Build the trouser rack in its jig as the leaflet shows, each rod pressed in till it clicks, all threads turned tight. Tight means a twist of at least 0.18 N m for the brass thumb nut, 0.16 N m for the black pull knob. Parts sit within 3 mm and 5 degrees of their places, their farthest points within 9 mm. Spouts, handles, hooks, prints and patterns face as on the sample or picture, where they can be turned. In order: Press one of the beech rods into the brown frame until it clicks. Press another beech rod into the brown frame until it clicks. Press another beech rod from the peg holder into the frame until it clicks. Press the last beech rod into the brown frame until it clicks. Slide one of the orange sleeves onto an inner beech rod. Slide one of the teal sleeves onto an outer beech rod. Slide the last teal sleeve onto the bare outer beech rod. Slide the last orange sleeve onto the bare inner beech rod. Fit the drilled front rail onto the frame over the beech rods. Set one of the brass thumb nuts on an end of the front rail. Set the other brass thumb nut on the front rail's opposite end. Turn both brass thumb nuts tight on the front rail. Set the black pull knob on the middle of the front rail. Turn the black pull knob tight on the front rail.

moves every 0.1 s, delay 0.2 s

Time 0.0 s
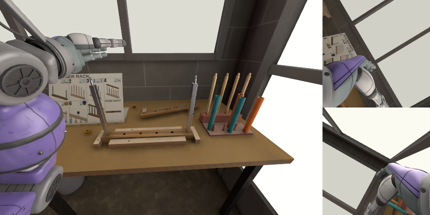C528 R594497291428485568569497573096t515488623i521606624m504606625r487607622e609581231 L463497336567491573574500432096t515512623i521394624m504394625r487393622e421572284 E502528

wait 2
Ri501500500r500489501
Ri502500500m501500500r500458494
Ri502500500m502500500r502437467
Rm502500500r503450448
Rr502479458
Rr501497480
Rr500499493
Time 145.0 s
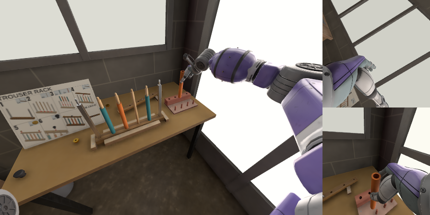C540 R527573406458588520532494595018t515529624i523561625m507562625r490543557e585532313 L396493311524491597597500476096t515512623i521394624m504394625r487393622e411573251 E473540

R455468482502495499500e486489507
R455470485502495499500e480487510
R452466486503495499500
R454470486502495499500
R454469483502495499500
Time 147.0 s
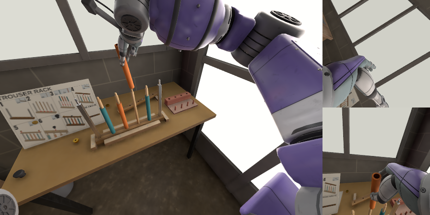C540 R462533359458588521505479598018t515529624i523561625m507562625r490543557e555512321 L396493311524491597597500476096t515512623i521394624m504394625r487393622e411573251 E473540

R500500500
hold
hold
R500501500
R500504500500499502500t503508498
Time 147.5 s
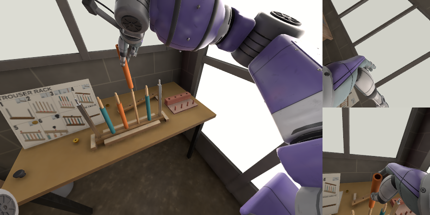C540 R462533359458588521505479598017t514529624i524561625m506562625r490543556e555512321 L396493311524491597597500476096t515512623i521394624m504394625r487393622e411573251 E473540

R501506500
R501506500499500502500
R500505500
R500505499500500500500
R500505498
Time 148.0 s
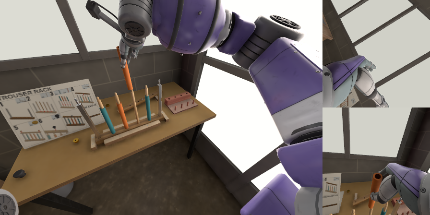C540 R462535359456588520505480598017t515529624i524561625m506562625r490543556e556513321 L396493311524491597597500476096t515512623i521394624m504394625r487393622e411573251 E473540

R500505497
R500506497
R500506498
R500505501499500500500
R500503504498500500500
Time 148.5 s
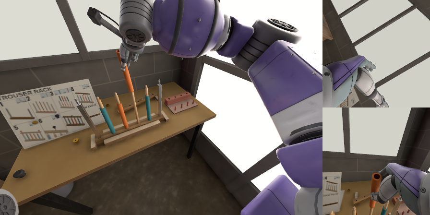C540 R462538358456587520505480598017t515529624i525561625m506562625r490543556e557515322 L396493311524491597597500476096t515512623i521394624m504394625r487393622e411573251 E473540

R500503505497500501500
R500503505496500501500
R501502506496500500500
R501502506496500500500
R500503505496500500500
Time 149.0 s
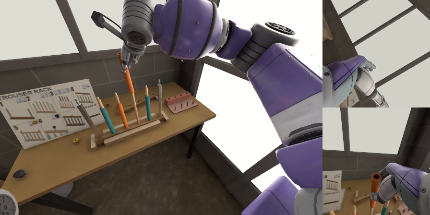C540 R462540360455588516505485599017t515529624i525561625m506562625r490543556e557516322 L396493311524491597597500476096t515512623i521394624m504394625r487393622e411573251 E473540

R500503506497500500500
R500502506497500500500
R501502505497500501500
R500502503
R500501502499500500500e500496499
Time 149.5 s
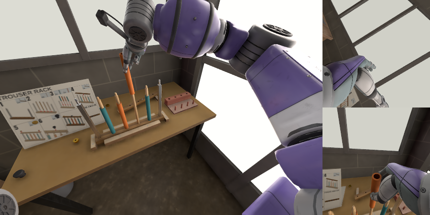C540 R462541363455589511505491599017t515529624i525561625m506562625r490543556e556517322 L396493311524491597597500476096t515512623i521394624m504394625r487393622e411573251 E473540

R500500500e500495499
Re499499500
hold
hold
R500506505497501500500
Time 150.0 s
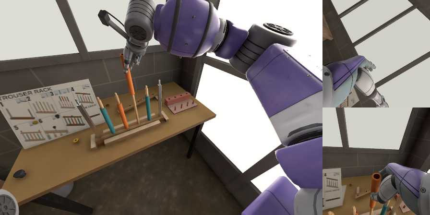C540 R462542363455589509505492600017t515529624i525561625m506562625r490543556e556516322 L396493311524491597597500476096t515512623i521394624m504394625r487393622e411573251 E473540

R500514509494502500500
R500519508495507501500
R500520503497513501500
R499520499499517500500
R499520498500518500500e483501502
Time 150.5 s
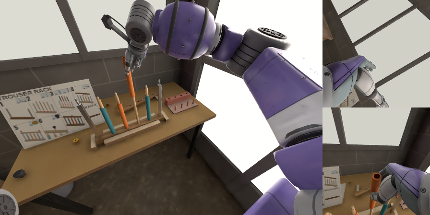C540 R462546366455589506510498600017t515529624i525561625m506562625r490543556e555518323 L396493311524491597597500476096t515512623i521394624m504394625r487393622e411573251 E473540

R499520498501519500500
R500520499501519500500i498493498
R499521498500519500500
R499520499500519500500
R499521499500519500500
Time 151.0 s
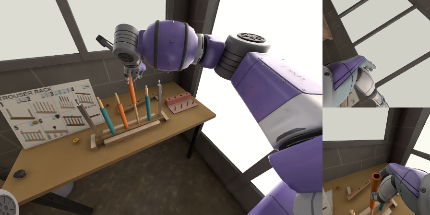C540 R462558366459589521544499590017t515529624i524561625m506562625r490543556e544522324 L396493311524491597597500476096t515512623i521394624m504394625r487393622e412573251 E473540

R499523498500519500500
R499527499500519500500e475511499
R499532499500518500500e475513498
R499540499500515500500e479519498
R499546499500511500500e484524498
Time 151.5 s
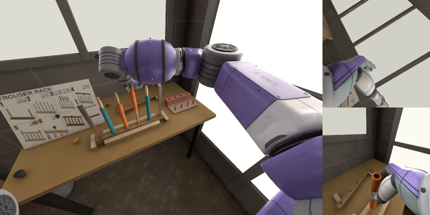C540 R462571366469589533571499570017t515529624i524561625m506562625r490543556e532528324 L396493311524491597597500476096t515512623i521394624m504394625r487393622e411573251 E473540

R500547500e490525498
R500537500e495520498
R501528500500500500500e498514499
R500520499
R500514500
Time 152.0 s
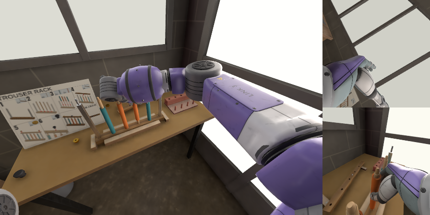C540 R462592366473589537580499560017t515529624i524561625m506562625r490543556e527539323 L396493311524491597597500476096t515512623i521394624m504394625r487393622e411573251 E473540

R500509500
R500506500
R500502500
hold
hold
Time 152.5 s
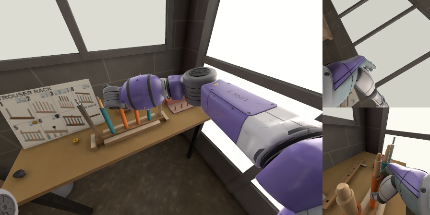C540 R462597365473589537580499560017t515529624i524561625m506562625r490543556e527541322 L396492311524491597597500476096t515512623i521394624m504394625r487393622e411573251 E473540

Rt501504499i499497499m500499499
Rt499500500i500499500m500500501
Rt500499500i500501500m500501500
Rt500499500i500502500m500502500
Rt500498500i500502500m500503500
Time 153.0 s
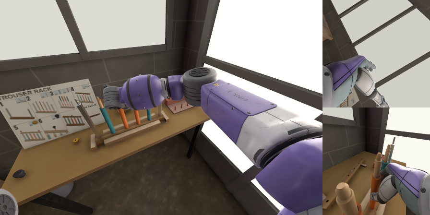C540 R462597365473589537580499560019t515528624i524562626m506562626r490543556e527541322 L396492311524491597597500476096t515512623i521394624m504394625r487393622e411573251 E473540

Rt500497500i500503500m500504500
Rt500492500i500510500m500509500r500498504
Ri500510500m500509500r500499505
Rr500499505
Rr500499506
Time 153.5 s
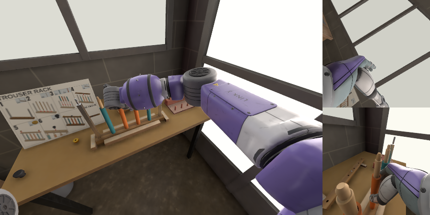C540 R462597365473589537580499560033t515522624i524569626m506570625r490542558e527541322 L396492311524491597597500476096t515512623i521394624m504394625r487393622e411573251 E473540

hold
Rr500499504
hold
hold
R502498497
R505496492
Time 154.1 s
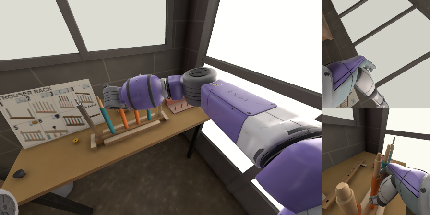C540 R462597365473589537580499560040t515519624i524574626m506574625r490540566e527541322 L396492311524491597597500476096t515512623i521394624m504394625r487393622e411573251 E473540

R509489487
R512480484
R511469486500497500500e517482504
R508459490500493501500e520476503
R506452494500490501500e521473502
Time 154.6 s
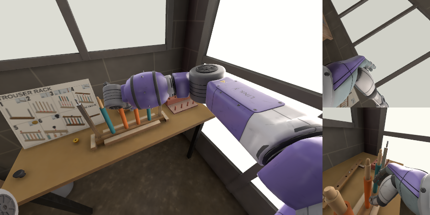C540 R467589359472589537579499561040t515519624i524574626m506574625r490540566e533537324 L396492311524491597597500476096t515512623i521394624m504394625r487393622e411573251 E473540

R503449498501489502500e521474501
R501449500501488502500e522475500
R501451501501487502500e520475498
R501454501501488502500
R501460500501490502500
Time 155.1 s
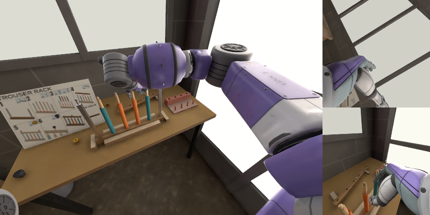C540 R468564358463587532565500576040t515519624i524574626m506574625r490540566e544523324 L396493311524491597597500476096t515512623i521394624m504394625r487393622e411573251 E473540

R500470500501493501500
R500478501501495501500
R500488501500497501500
R500495500
R500499500
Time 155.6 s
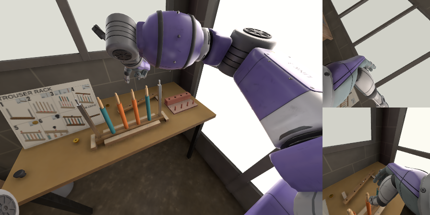C540 R468549358457586528555501584040t515519624i524574626m506574625r490540566e549518323 L396493311524491597597500476096t515512623i521394624m504394625r487393622e412573251 E473540

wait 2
Rt500499500i500502500m500501500
Rt500493502i499510502m500506501r500499505
R500500500t500482501i499520501m500516501r499501524
Rt500474499i498526498m499525500r498527550
Rt500477497i498518497m498525499r497554549
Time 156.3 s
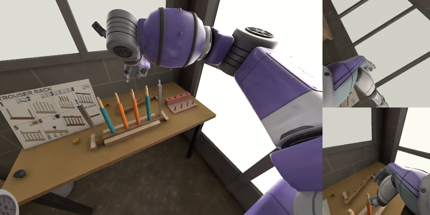C540 R468549358457586528555501584057t515511626i523585627m506581626r490538575e549518323 L396493311524491597597500476096t515512623i521394624m504394625r487393622e412573251 E473540

Ri498512498r498563527
Ri499505499r500535506
Rr500517498
Rr500507498
hold
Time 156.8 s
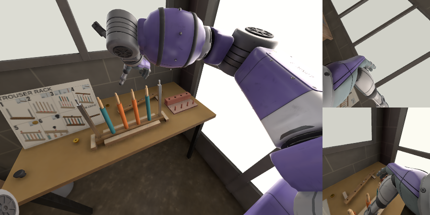C540 R468549358457586528555501584096t515488623i521606624m504606625r488600623e549518323 L396493311524491597597500476096t515512623i521394624m504394625r487393622e412573251 E473540

hold
Rr500501500
B501499501
B504496505
B509491514
B516484524
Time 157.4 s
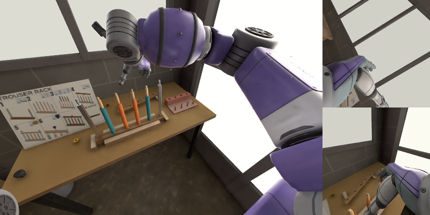C540 R468549358457586528555501584096t515488623i521606624m504606625r487607621e549518323 L396493311524491597597500476096t515512623i521394624m504394625r487393622e412573251 E473540

B522478533
B528473541
B531470546
B534467551
B536465554
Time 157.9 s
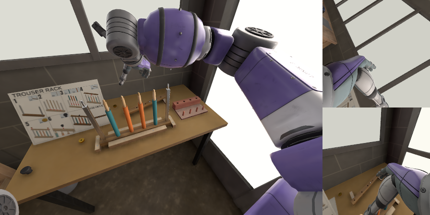C540 R468549358457586528555501584096t515488623i521606624m504606625r487607621e550518320 L396493311524491597597500476096t515512623i521394624m504394625r487393622e411573251 E473540

B537465555
B535467551
B533468549
B530471544
B525476537
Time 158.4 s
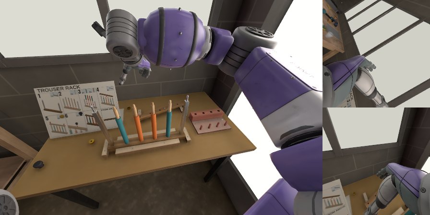C540 R468549358457586528555501584096t515488623i521606624m504606625r487607621e549518323 L396493311524491597597500476096t515512623i521394624m504394625r487393622e412573251 E473540

B519482528
B513487519
B506493510
hold
hold
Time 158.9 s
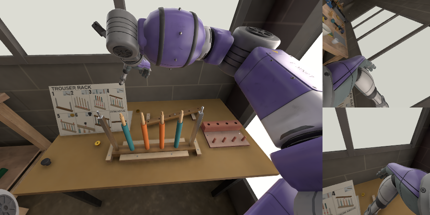C540 R468549358457586528555501584096t515488623i521606624m504606625r487607621e549518322 L396493311524491597597500476096t515512623i521394624m504394625r487393622e412573251 E473540

hold
hold
hold
hold
hold
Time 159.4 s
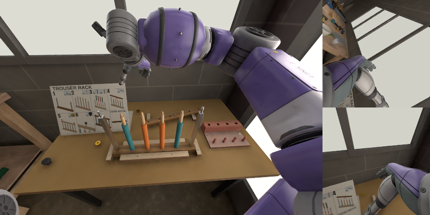C540 R468549358457586528555501584096t515488623i521606624m504606625r487607621e549518323 L396493311524491597597500476096t515512623i521394624m504394625r487393622e412573251 E473540

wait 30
R505505503500498499500t500508502i500498501m500498500r500497500
R510511506500495497500t500514502i500492501m500493500r500492500
R517519509499492496500t500516501i500489501m500488500r500488500
R522525512499489495500t500512500i500487500m500488500r500488500
R528530516499487493500t500509500i500488500m500488500r500488500
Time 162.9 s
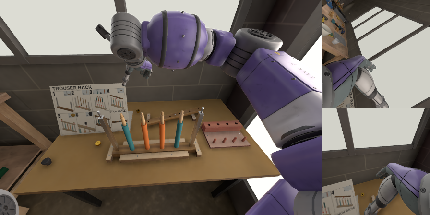C540 R470551359457587526552500585093t515495624i521602625m504603625r487603622e552519323 L396493311524491597597500476096t515512623i521394624m504394625r487393622e412573251 E473540

R530533517500485492500i500490500m500489500r500489500
R532535518499484492500t500506500i500499500m500499500r500495500e535512491
R532536518499483492500t500501500i500499500m500499500e535511489
R532534518499484492500i500499500m500499500r500499500e530511489
R532536518499484492500t500504500i500495500m500496500e527513489
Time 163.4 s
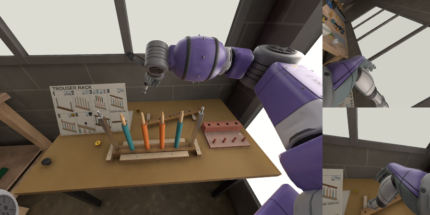C540 R485569367464592514527496596061t515511625i521586625m504587625r487585622e571527319 L396493311524491597597500476096t515512623i521394624m504394625r487393622e411573251 E473540

R531534518499484492500t500499500i500498500e522510490
R532536518499484492500t500504500i500498500m500499500e518509491
R531534518500484492500t500498500i500501500m500499500
R531535518500484492500
R531536517499484492500
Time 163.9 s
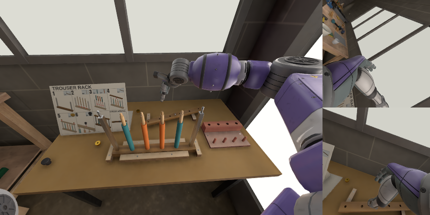C540 R501585375475597504500496600057t515512625i521583625m504584625r487584622e581532315 L396493311524491597597500476096t515512623i521394624m504394625r487393622e411573251 E473540

R531537517499484492500
R527540515500486493500
R521542512500490494500
R513542507500494496500e491511504
R505536503500497498500
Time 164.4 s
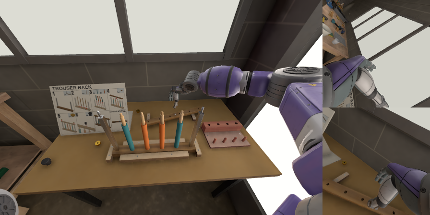C540 R518607385489599497470499595058t515511625i521584625m504584626r487584622e583539314 L396493311524491597597500476096t515512623i521394624m504394625r487393622e411573251 E473540

R502527501
R501520500
R500508500
hold
hold
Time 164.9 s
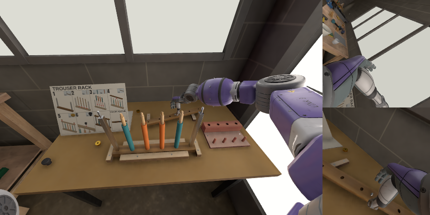C540 R521622386492600497466500594058t515511625i521584625m504583626r487584622e580543315 L396493311524491597597500476096t515512623i521394624m504394625r487393622e412573251 E473540

hold
hold
R500509501
R500517501t500502500i500497500m500497500r500497500
R500520500t500504500i500495500m500495500r500495500
R500515500t500504500i500495500r500495500
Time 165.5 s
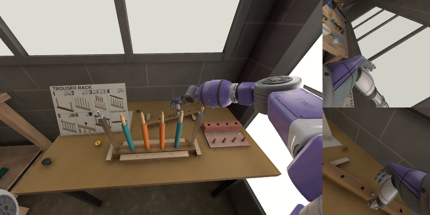C540 R521625386492600497466500594058t515511625i521584625m504583626r487584622e579544315 L396493311524491597597500476096t515512623i521394624m504394625r487393622e412573251 E473540

R500513500t500507499m500498499
R500511500t500501500m500499500
R500507500t500506499i500495499m500497499
Rt500499500i500499500m500500501
Ri500501500m500501500
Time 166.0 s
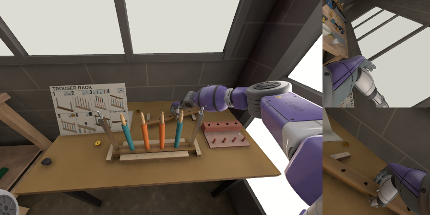C540 R521632386492600497466501594047t515516624i521578625m504578625r488579622e577548316 L396493311524491597597500476096t515512623i521394624m504394625r487393622e412573251 E473540

R500500500t500499500i500498500m500498500r500497500
Ri500495500m500495500r500495500
Rr500495500
Rt500499500i500496500m500495500r500495500
Ri500496500m500495500r500495500
Ri500496500m500495500r500495500
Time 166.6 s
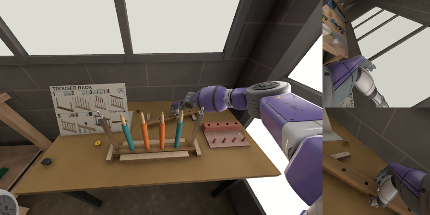C540 R521632386492600497466500594042t515517624i521573625m504574625r488575622e577548316 L396493311524491597597500476096t515512623i521394624m504394625r487393622e412573251 E473540

Ri500496500m500495500r500495500
Rt500502500i501500500m500499500r500495500
Rt501509499i500497499m500499499r500496500
Rt501520497i500492498m500496498r500497499
Rt502529493i499486496m500493497r500495499
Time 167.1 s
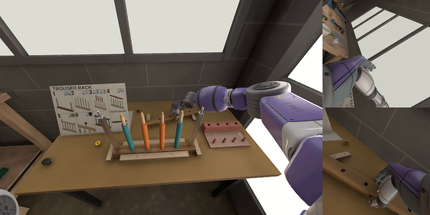C540 R521632386492600497466500594037t515516624i521568625m504568626r488567622e577548316 L396493311524491597597500476096t515512623i521394624m504394625r487393622e412573251 E473540

Rr500494498
Rt502529492i499484495m500491497
Rr501494498
hold
hold
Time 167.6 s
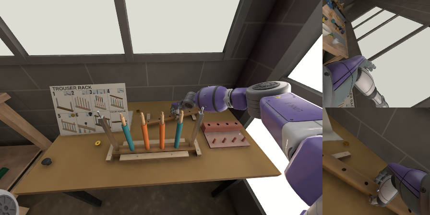C540 R521633386492600497466500594033t515520624i521567625m504567625r487567622e577548316 L396493311524491597597500476096t515512623i521394624m504394625r487393622e412573251 E473540

R500492500
R500482499
R499470494501501500500e514483496
R499463486500502500500
R496457477500503500500
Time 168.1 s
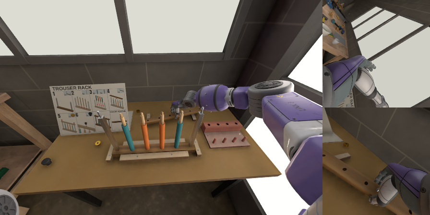C540 R520629386492600497466500594033t516519624i521567625m504567625r487566621e578547315 L396493311524491597597500476096t515512623i521394624m504394625r487393622e412573251 E473540

R494455470500503500500
R492454468500504500500
R491453467499504500500t500529492m501492498r500496499
R488454468499504500500
R486454468499504500500e506484496
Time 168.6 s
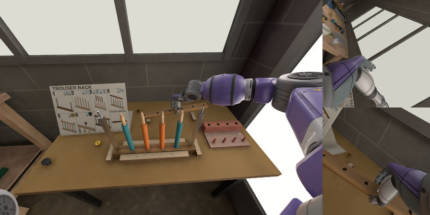C540 R518608374492600498471499596033t516519624i521567625m504567625r487566621e589538310 L396493311524491597597500476096t515512623i521394624m504394625r487393622e411573251 E473540

R484455469499504500500
R482454469499504500500
R480454469499504500500t499529492
R478456470499504499500
R476458469499504499500
